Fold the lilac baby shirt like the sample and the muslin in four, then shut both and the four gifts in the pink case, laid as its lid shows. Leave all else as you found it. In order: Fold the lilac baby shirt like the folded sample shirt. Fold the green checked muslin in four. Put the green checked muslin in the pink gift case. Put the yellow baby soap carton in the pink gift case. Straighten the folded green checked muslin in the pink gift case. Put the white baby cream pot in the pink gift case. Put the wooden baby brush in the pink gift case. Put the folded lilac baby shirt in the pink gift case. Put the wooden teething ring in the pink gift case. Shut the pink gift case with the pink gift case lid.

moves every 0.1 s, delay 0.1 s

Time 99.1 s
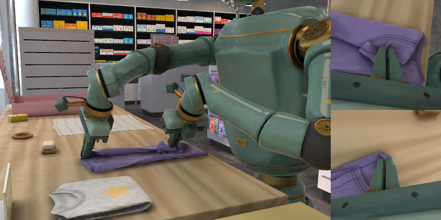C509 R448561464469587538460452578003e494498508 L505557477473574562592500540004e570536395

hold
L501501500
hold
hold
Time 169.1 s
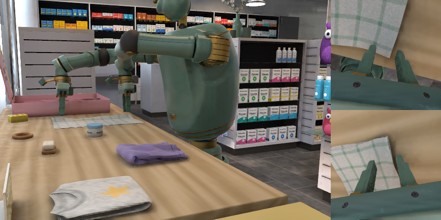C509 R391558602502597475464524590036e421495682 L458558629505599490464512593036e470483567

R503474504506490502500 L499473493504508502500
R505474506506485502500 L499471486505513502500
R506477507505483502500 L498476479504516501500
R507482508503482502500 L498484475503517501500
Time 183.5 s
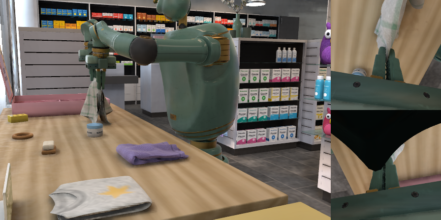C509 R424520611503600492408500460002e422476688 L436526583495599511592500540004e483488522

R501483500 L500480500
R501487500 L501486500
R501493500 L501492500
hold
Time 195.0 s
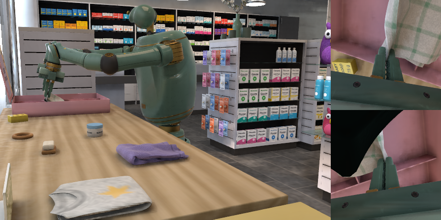C509 R348540674484596477409476465002e383495755 L360544645475597495590525537004e440503621

hold
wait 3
R501498500
hold
hold
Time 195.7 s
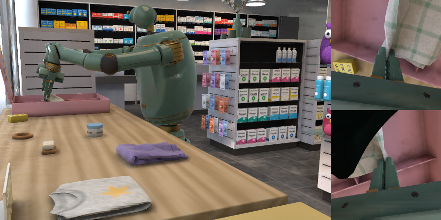C509 R348540674483596477409476465002e383495755 L360544645475597495590525537004e440503621

hold
R497501499499500501500 L497501499500500501500
R494504498499500502500 L494504497499500502500
R490507496498500503500 L490507496498500503500
R487509495498500505500 L487509495497500504500
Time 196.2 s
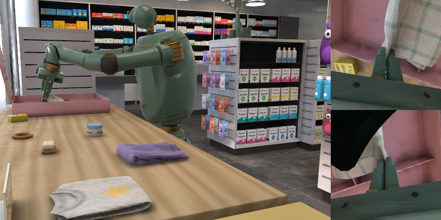C509 R347541673482595476410475465002e383496754 L359544645474596495589526537004e440504622

R486511494498501505500 L485510495497500505500
R486511494498501505500 L485511494497500506500
R486510494497501505500 L485511494497500505500
R486510495497500505500 L485510494497500505500
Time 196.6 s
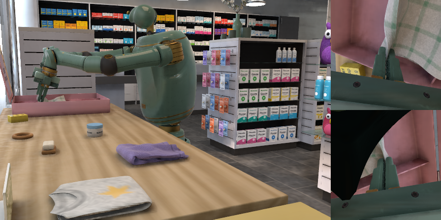C509 R340546670476593473411467467002e384500751 L352550642467594491587534536004e438505626

R485510495498500505500 L485509494498499505500
R485510495498501505500 L485510494498500505500
R486510494498501505500 L485510493497500505500
R486509495498500505500 L485509494497500505500
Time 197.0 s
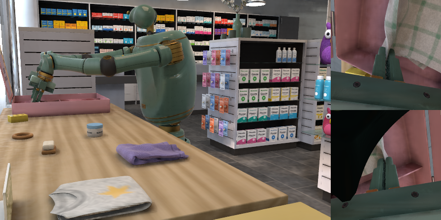C509 R335550668471591470413462468002e385502749 L346553639463592488585539535004e437506629

R486509495498500505500 L485508494498500505500
R486509494498500505500 L485508495498500505500
R488508495498501504500 L487507495498500505500
R492505497498501503500 L491504496
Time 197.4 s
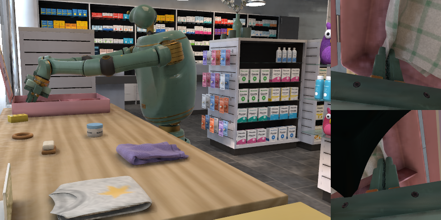C509 R329554666465588468416455470002e386505746 L340558637457589486583545534004e435506636

R496502499 L495502498
hold
hold
hold
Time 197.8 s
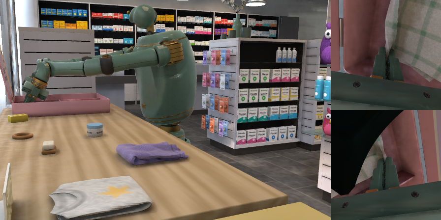C509 R326556665462586467417453471002e386506744 L337559636455588485581547533004e434505640

hold
R499499500500500500510 L499499500500500501510
R498498499500500500516 L498498499500500501514
R497497498 L497497498
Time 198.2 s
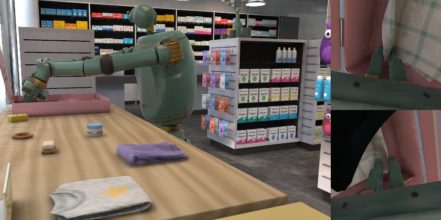C509 R326556665463587467417453471018e387505744 L336559636454588485581548533018e434504640

R497496499 L497496499
R499494499 L499495500
R500492500500500501503 L500492500499499500503
R501490500 L501490500
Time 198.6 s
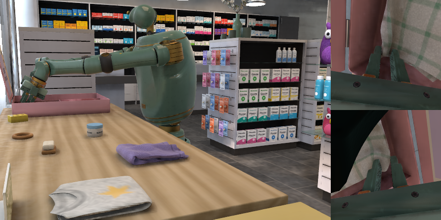C509 R325554664462587467417453471021e387505743 L336558635454588485581548533021e433503643

R501487501499500502503 L501486501499500502503
R503481501499500502500 L503481501
R504477502500500502506 L505477500500500502505
R506475504 L507473502
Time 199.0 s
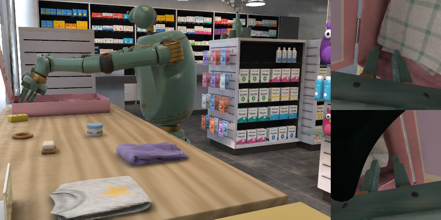C509 R326547665460585466418450471030e385502746 L336550635452586483580550533029e435503635

R508476506501500499506 L510475502501500499506
R510477508502500497500 L513476502501500497500
R511477509503500496506 L515477502502501496506
R511478510503500496500 L516478502503501496500
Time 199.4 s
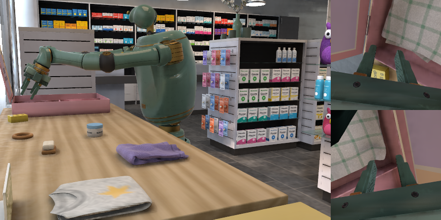C509 R329538667462587468417452471043e384498748 L340541636454587484581549534041e436501630

R511478509503500496507 L516478502503500496507
R511478510504500495500 L516478502503500495500
R511479511504500495509 L516478503503500495508e502487492
R511481512505500494500 L517479502503500494500
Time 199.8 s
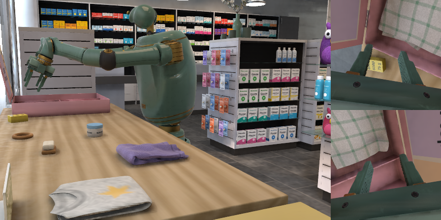C509 R333529671467590472414459468058e383493751 L347532637459590488584542535056e438499625

R511482513506500493508 L517480501504501493510
R510484514506500493500 L517482499504501491500
R508486514506500494504 L516484498504500491504
R507490512505500494500 L514488500503500493500
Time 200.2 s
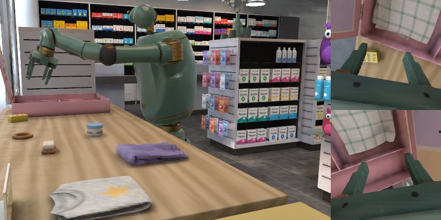C509 R337522677475595480411469466070e383487751 L354524637469595493588532536070e438493622

R505493508504500496500 L510491500502500495500
R503496504
R502498501501500499500 L502498500501500498500
R501499501
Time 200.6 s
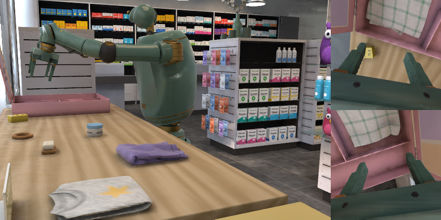C509 R338520680479597484410475464070e384484751 L357521636474597495589526537070e438491622

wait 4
R501500500
hold
hold
hold
B500503500
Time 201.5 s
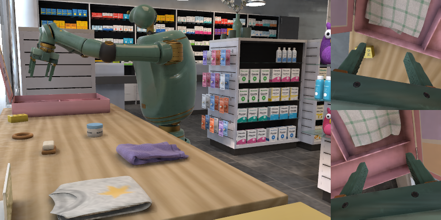C509 R338520680480597484410475464070e384484751 L357521636475597496590525537070e438490622

B500511500
B500522500
B500534500
B500545500
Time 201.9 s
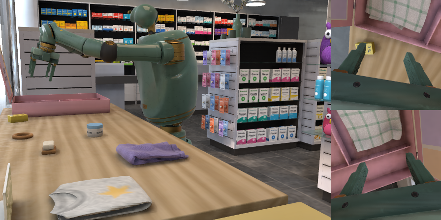C509 R341520674480597484410475464070e386484746 L360521631475597496590525537070e440490618

R501499499 B500553500
B500560500
B500565500
B500567500
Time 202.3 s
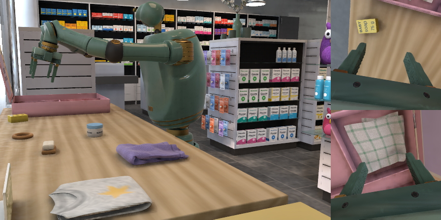C509 R352520650480597484410475464070e397484721 L370521606475597496590525537070e451490592

B500566500
B500563500
B500557500
B500550500
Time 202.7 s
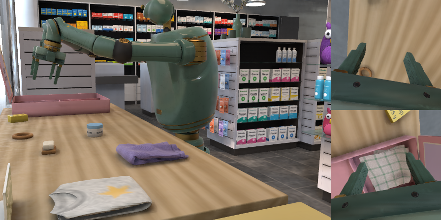C509 R362520626480597485410475464070e408484697 L381521582475597496590525537070e462490568

B500540500
B500529500
B500517500
hold
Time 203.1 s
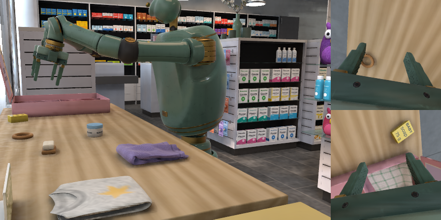C509 R368520614480597485410475464070e413484685 L387521570475597496590525537070e467490557

hold
hold
hold
hold
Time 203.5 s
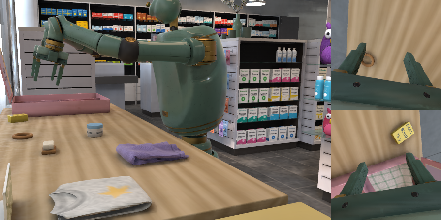C509 R368520614480597484410475464070e413484685 L386521570475597496590525537070e467490557

hold
hold
R500501500498503500500
R498503500497508499500
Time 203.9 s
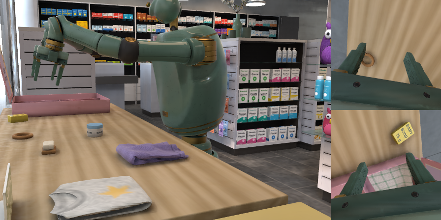C509 R367520614480597484409475466070e413484685 L386521570475597496590525537070e467490557

R496505500495512498500
R495506499493515498500
R495506499492517498500
R495506499492517498500
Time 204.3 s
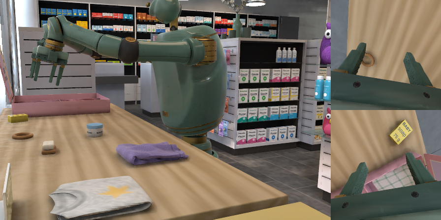C509 R365523614479596480404476488070e412486687 L386521571475597496590525537070e467490557

R495507499492517498500
R494507500492518498500
R494507500492517498500
R495507500492517498500
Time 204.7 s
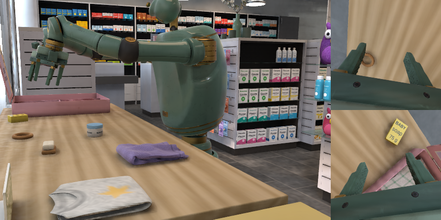C509 R363526613476594474403479515070e412489689 L386521571475597496590525537070e467490557

R494507499492517498500
R494507499492517497500
R494508499492517497500
R493510500492517498500
